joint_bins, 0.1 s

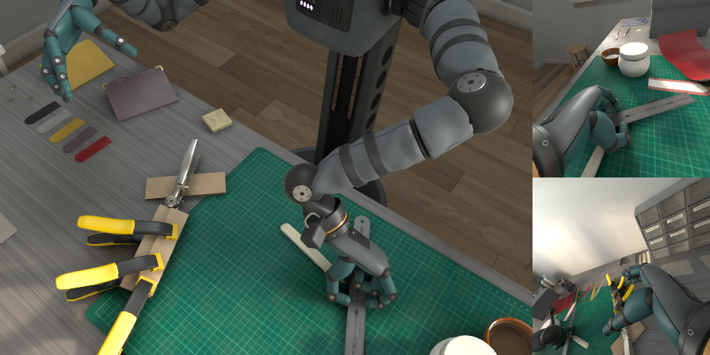R joints 42 34 2 105 73 -79 59, 515 -150 255, 11 91 -41, 99 -14 -5, 96, tips 15 -12 123, 21 106 124, 4 106 125, -13 107 122, -28 104 102. L joints 98 39 -126 91 -114 94 5, 487 336 7, 42 24 -88, 49 -87 0, 12, tips 18 -28 107, 18 -66 108, 6 -45 63, -10 -43 56, -22 -42 51. Torso joints 592. Camera 803 397 721, -48 -37 -80, -61 79 0

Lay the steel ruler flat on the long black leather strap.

128 128 128 128 128 128 128 255 128 128 128 128 128 128 128 128 128 128 128 128 128 128 128 127 128 128 128 127 127 129 0 128 128 128 128 128 128 128 128 128 128 128 128 128 128 128 128
